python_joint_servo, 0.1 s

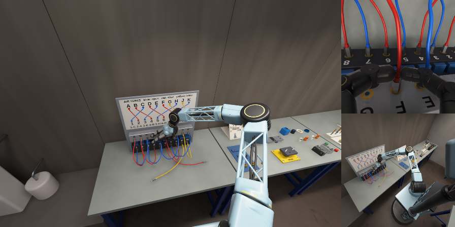R joints 40 71 69 98 -68 51 -46, 791 111 193, 13 26 -96, -10 96 25, 5, tips 0 -16 157, 30 115 165, 0 13 159, -30 115 165. Torso joints 686. Base. Head -9 36. Camera 27 190 1003, 80 -12 -58, -15 -99 0
arm.servo_j([0.690, 1.243, 1.205, 1.709, -1.195, 0.892, -0.798])
arm.gripper.move(0.005)
arm.move_thumb(0.000, -0.016, 0.157)
arm.move_index(0.030, 0.115, 0.165)
arm.move_middle(0.000, 0.013, 0.159)
arm.move_ring(-0.030, 0.115, 0.165)
torso.move(0.686)
base.move(0.000, 0.000, 0.000)
head.move(-0.151, 0.621)

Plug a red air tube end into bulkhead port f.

arm.servo_j([0.696, 1.251, 1.214, 1.714, -1.202, 0.901, -0.793])
arm.gripper.move(0.022)
arm.move_thumb(0.000, -0.023, 0.158)
arm.move_index(0.030, 0.125, 0.157)
arm.move_middle(0.000, 0.022, 0.160)
arm.move_ring(-0.030, 0.122, 0.159)
head.move(-0.154, 0.622)
